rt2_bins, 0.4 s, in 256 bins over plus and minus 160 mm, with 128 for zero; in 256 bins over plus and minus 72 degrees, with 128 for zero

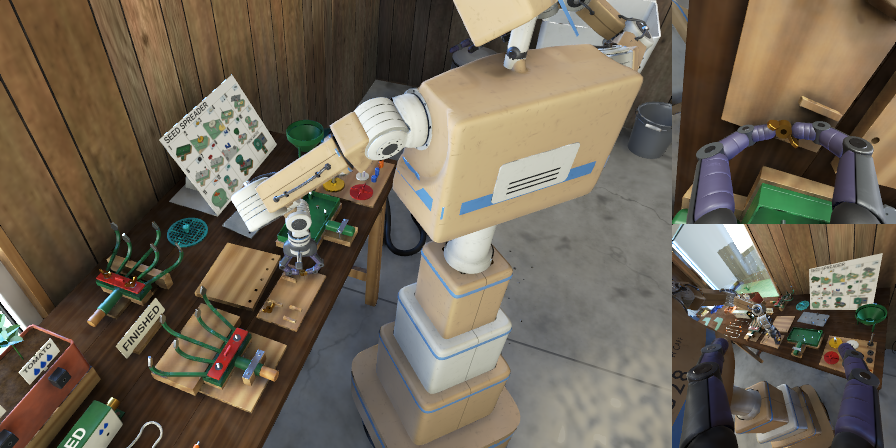R 339 -124 1351, 7 91 -40, 86 -26 -44, 126, tips 0 -74 146, 0 74 147. L 210 402 826, 0 0 -100, 33 94 0, 15, tips 0 16 130, 0 -16 130. Base. Camera -689 665 1955, 66 -27 -71, -39 -92 -1

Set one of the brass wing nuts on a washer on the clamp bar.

0 128 128 128 128 128 128 0 128 128 128 128 128 128 128 128 128 128 128 128 255 128 119 121 128 144 117 128 128 128
